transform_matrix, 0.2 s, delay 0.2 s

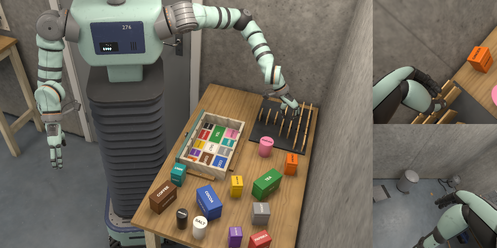R 426 -192 265, 0 0 -100, 100 0 0, 81, tips 13 -10 103, 18 89 104, 3 90 105. L 174 672 152, 1 0 -100, -51 -86 0, 14, tips 13 -26 104, 18 -52 105, 4 -53 106. Base. Camera 1251 149 1136, -73 6 -68, 8 100 1
right matrix: 0.000 1.000 -0.001 0.426 1.000 0.000 -0.001 -0.192 -0.001 -0.001 -1.000 0.265; gripper: 0.081; thumb: 0.013 -0.010 0.103; index: 0.018 0.089 0.104; middle: 0.003 0.090 0.105
left matrix: 0.859 -0.512 0.008 0.174 -0.512 -0.859 -0.001 0.672 0.007 -0.003 -1.000 0.152; gripper: 0.014; thumb: 0.013 -0.026 0.104; index: 0.018 -0.052 0.105; middle: 0.004 -0.053 0.106
base: 0.000 0.000 0.000

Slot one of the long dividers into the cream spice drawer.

right matrix: 0.000 1.000 -0.001 0.427 1.000 0.000 0.000 -0.192 0.000 -0.001 -1.000 0.265
left matrix: 0.898 -0.440 -0.001 0.130 -0.440 -0.898 -0.001 0.757 0.000 0.001 -1.000 0.117; thumb: 0.013 -0.026 0.105; index: 0.018 -0.053 0.105; middle: 0.004 -0.052 0.105
